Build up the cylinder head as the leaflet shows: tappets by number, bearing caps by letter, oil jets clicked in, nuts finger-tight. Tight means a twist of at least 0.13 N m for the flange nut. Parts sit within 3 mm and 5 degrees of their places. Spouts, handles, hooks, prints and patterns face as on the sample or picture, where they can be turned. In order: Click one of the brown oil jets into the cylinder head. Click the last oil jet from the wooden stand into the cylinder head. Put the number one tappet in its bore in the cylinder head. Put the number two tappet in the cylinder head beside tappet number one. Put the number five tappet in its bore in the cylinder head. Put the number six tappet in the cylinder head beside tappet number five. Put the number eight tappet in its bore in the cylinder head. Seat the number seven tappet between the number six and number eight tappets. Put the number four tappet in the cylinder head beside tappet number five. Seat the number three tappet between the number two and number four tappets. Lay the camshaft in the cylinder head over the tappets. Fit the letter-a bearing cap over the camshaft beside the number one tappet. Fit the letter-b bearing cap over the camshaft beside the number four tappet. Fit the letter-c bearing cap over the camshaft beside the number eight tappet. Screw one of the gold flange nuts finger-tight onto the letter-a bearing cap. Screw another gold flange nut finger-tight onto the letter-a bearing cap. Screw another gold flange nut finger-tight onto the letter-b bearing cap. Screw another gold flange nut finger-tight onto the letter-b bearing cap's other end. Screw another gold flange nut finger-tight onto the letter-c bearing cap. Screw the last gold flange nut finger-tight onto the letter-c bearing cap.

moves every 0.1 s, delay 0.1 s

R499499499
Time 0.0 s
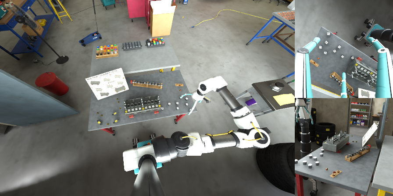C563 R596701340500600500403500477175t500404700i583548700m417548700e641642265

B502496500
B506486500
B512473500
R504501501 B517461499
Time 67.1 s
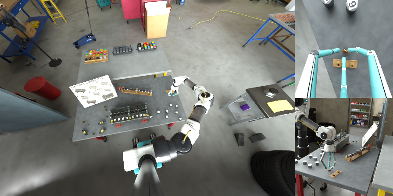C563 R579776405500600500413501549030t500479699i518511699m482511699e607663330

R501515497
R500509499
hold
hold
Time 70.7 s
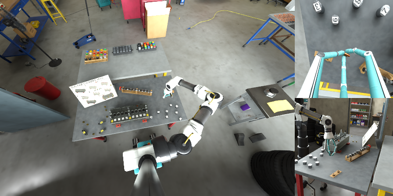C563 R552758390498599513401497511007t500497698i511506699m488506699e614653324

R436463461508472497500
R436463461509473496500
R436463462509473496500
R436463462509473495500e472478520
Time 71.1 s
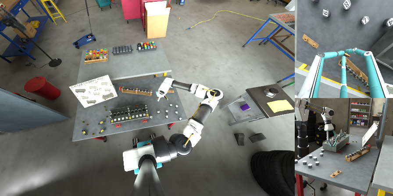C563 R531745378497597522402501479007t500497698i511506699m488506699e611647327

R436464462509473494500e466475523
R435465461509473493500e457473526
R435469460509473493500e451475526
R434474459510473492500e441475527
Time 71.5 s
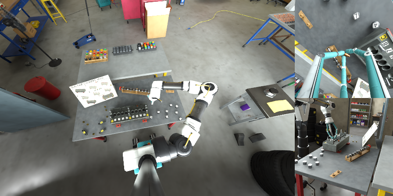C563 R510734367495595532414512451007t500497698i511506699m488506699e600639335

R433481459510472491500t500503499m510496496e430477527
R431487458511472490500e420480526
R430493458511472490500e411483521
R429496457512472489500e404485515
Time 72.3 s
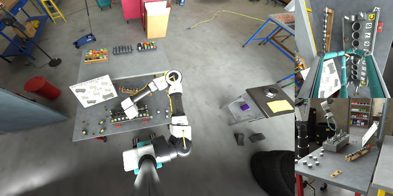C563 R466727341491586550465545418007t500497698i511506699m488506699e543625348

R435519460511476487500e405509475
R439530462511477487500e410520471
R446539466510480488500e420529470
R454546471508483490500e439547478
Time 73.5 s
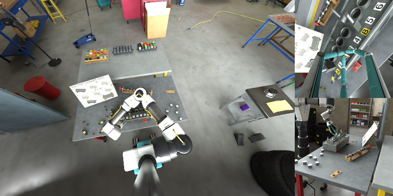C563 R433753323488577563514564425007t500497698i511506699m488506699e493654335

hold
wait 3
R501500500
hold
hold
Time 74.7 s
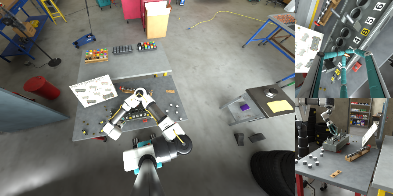C563 R433752323488577563514564425008t500495698i511506699m488506699e493653335

Rt500498500
Rt500496500
Rt500496501i495499499m505499499
hold
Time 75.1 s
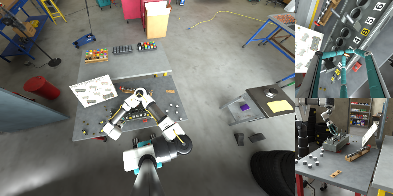C563 R433752323488577563514564425010t500492698i512505699m488506699e493653335

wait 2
R501500497
R501501496
R501502494
R501501493
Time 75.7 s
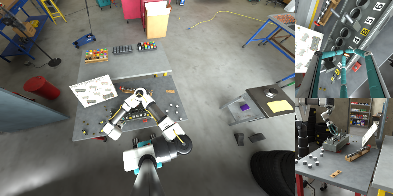C563 R433753322488577563514564425011t500490698i512505699m488506699e493654335

R501500493497500499500
R501498495493500498500
R500496497487500497500
R500495500482500497500
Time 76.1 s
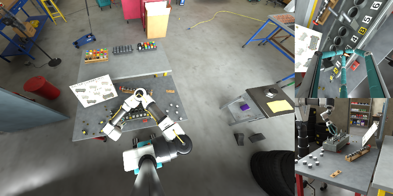C563 R434753321489579561515562423011t500490698i512505699m488505699e493654336

R500494500478500497500
R500495501476500496500
R500496502475500496500
R499497503475500496500
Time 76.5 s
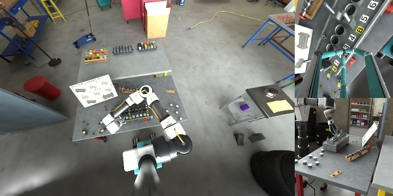C563 R434753319493591542517543411011t500490698i512504699m488505699e503655342

R499498503475500496500
R499499502476500496500t500497500
R499500502479500496500t500497500
R499501501484500497500t500497500
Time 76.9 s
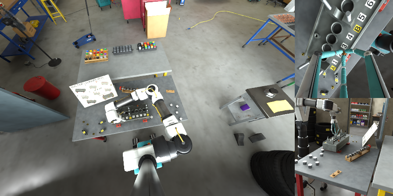C563 R434752319498599515518515403011t500488699i511504699m489505699e513660346

R499501500490500499500t500497500i498499500m501499500
Ri500499500
Ri499500500m501500500
hold
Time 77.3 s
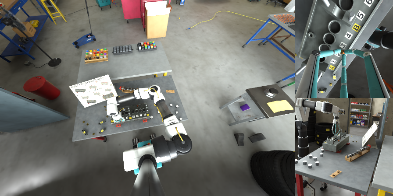C563 R434753318500600500518500402012t500482699i508504699m491504698e517664346

Rt500503499
Rt500504499
hold
Rt500503500
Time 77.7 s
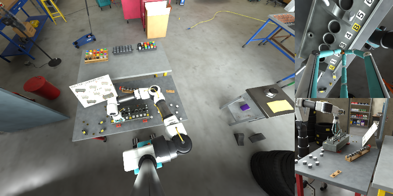C563 R434753318499600500518500402011t500482699i507505699m492505698e517665347

R499500498500500499500
Rt500502501
hold
hold
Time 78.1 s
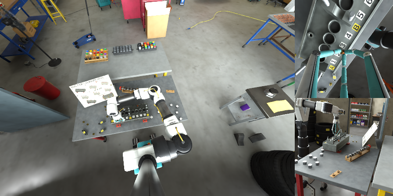C563 R434753318500600500518500402011t500482700i507505699m492505698e516665346

R500500498t500503499
Rt500502499
Rt500501499
Rt500498499i503501500m497501500
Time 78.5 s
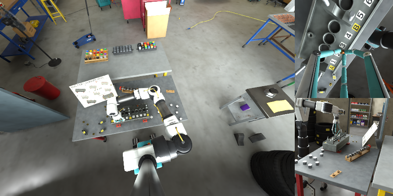C563 R434753318500600500518500402011t500482700i507505699m492505698e516665346

hold
Rt500497500m497501501
Rt500496500i503502500m496502500
Rt500495500i503502500
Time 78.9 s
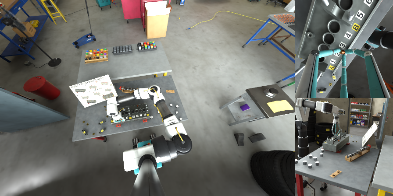C563 R434753318500600500518500402017t500479700i510505699m490506699e516665346

Rt500495500i503502500m497502500
Rt500498501i504502501m496502501
Rt500501500i504502501m496503501
Ri504502501m496502501
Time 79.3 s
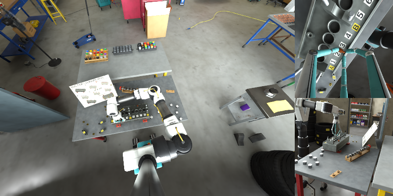C563 R434753318500600500518500402026t500473700i514508699m486508699e516665346

Ri503502500m497502500
Ri503502500
hold
hold
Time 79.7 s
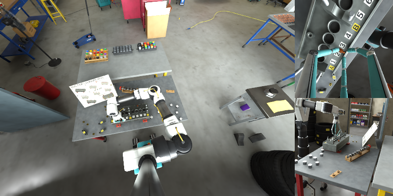C563 R434753318500600500518500402032t500475700i518510700m482511699e516665346

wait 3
R499499499
hold
hold
R498499501t500505500i497498500m503498500
R498499504500501500500
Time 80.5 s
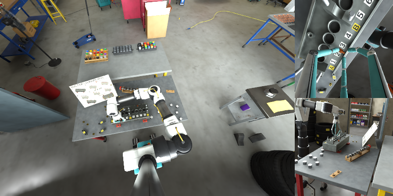C563 R434753318500600500518500402033t500475700i519511700m481511699e516665346

R497499508501503500500t500505500
R497499510501504500500t500504499i494497499m505497499
R497500511501504500500t500502500i499500500m500500501
R498501509500503500500i501501500m499500500
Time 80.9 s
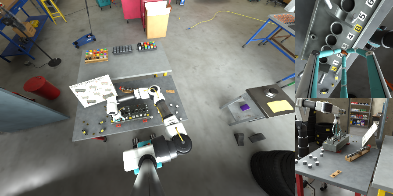C563 R433753321500600500515500401021t500482699i514508699m486508699e516665346

R498503506500502500500
R499505503
R499506500
R499505499
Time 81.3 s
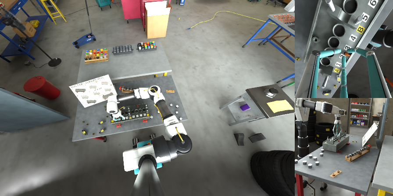C563 R433754323500600500513500401024t500482700i516509700m484509699e517665346

hold
R499501499
hold
hold
hold
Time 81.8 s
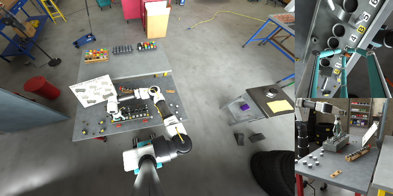C563 R433755323500600500513500401024t500482700i516509700m484509699e517666346

Rt500505500i496497500m504498500
hold
Rt500505500i496497500
Rt500505500i495498500m504498500
Rt500505500i499500500m500501500
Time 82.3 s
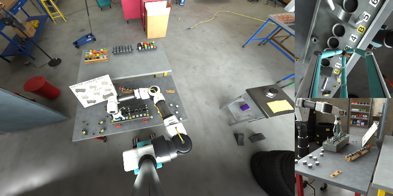C563 R433755323500600500513500401015t500488700i513507700m487507699e517666346

Rt500505500m500501500
Rt500505500
Rt500505500
Rt500503498i494497498m505497498
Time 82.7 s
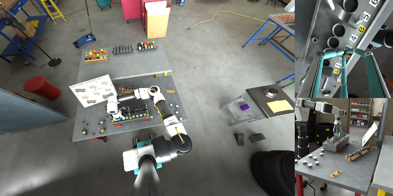C563 R433755323500600500513500401011t500494700i513507700m487508700e517666346

Rt500504497i490495496m509495496
Rt500503498m509495497
Rt500504499i490496497m509496498
hold
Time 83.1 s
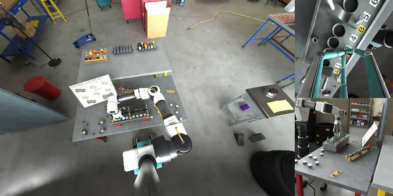C563 R433755323500600500513500401006t500497698i511505699m488506699e517666346

Rm509497497
hold
Rm510497497
hold
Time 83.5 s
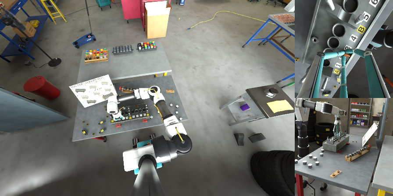C563 R433755323500600500513500401006t500497698i511505699m488506699e517666346

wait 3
Rt500502499i495498498m505498498
Rt500499500i500500501m500500501
Ri501501500m499501500
Rt500498500i501501500m499501500
Rt500498500i502501499m498501499
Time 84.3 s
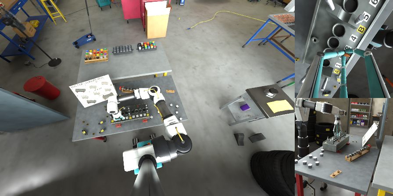C563 R433755323500600500513500401009t500496698i512505700m487506700e517666346

Rt500497500i502502500m498502500
Rt500490501i504503500m496503500
Rt500490501i502502500m498502500
Ri500501500m500501500
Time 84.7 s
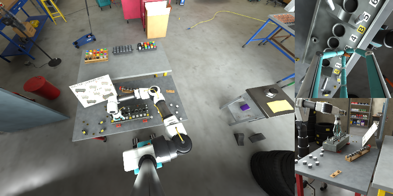C563 R433755323500600500513500401016t500491699i515507699m484508699e517666346

Rt500497500m502500500
hold
hold
R500499498
R500499497
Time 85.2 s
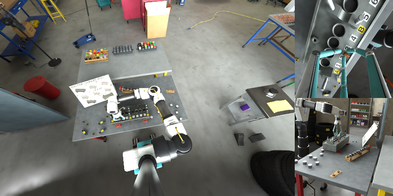C563 R433755323500600500513500401021t500483699i515508699m485509699e517666346

R500499496
hold
hold
hold
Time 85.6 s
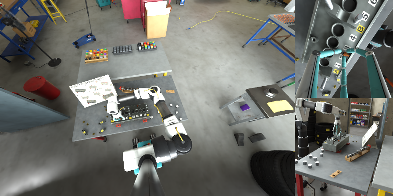C563 R433755323500600500513500401021t500483699i515508699m485509699e517666346

hold
Rt500504500i496498500m504498500
hold
Rt500504500i496498500m504498500
Rt500504500i500501500m499500500
Rt500504501i500501500m499500500
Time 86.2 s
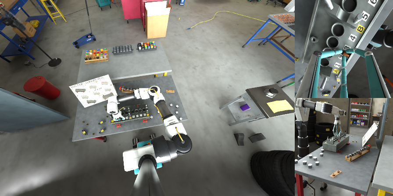C563 R433755322500600500513500401015t500487699i513507700m487507700e517666346

Rt500504501
Rt500505500
Rt500506500m501500500
Rt500504498i495497498m505498498
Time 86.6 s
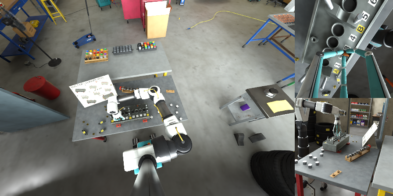C563 R433755322500600500513500401013t500492700i513508700m486508700e517666346

Rt500506497i490494496m510495496
hold
Rt500505498i491496497
Rm509496498
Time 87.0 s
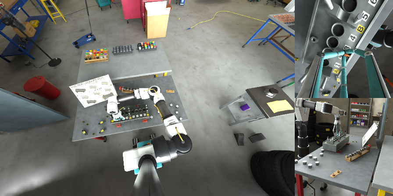C563 R433755322500600500513500401007t500496698i511506699m488507699e517666346

hold
hold
hold
hold
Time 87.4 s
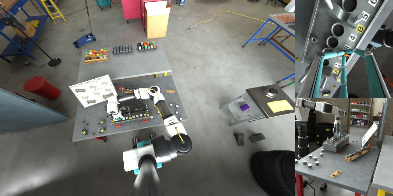C563 R433755322500600500513500401007t500496698i511506699m488506699e517666346

hold
R500495499
R500490499
R500481498503500501500
R500474497507500501500t500504499m509495497
R500470495515499502500
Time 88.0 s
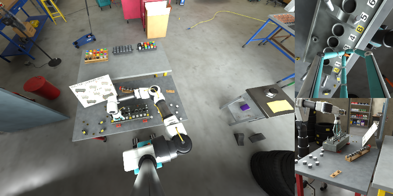C563 R433753322500600501513501401007t500496698i511506699m488506699e517664347

R500470492523498504500
R500478490532497505500
R500489489538497505500
R500503490537497505500
